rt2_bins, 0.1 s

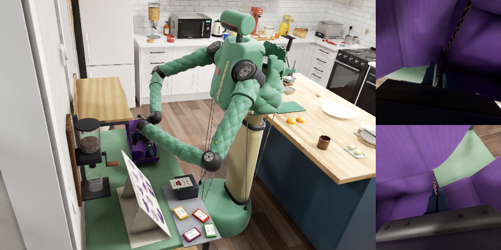R 717 -114 53, 78 2 -62, 2 -100 0, 2. L 633 108 52, -24 -1 -97, 2 -100 0, 19. Base. Camera 969 1633 1194, -30 -81 -51, -95 31 6

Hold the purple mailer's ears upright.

0 128 128 128 128 128 128 254 128 128 128 128 128 128 199 128 128 128
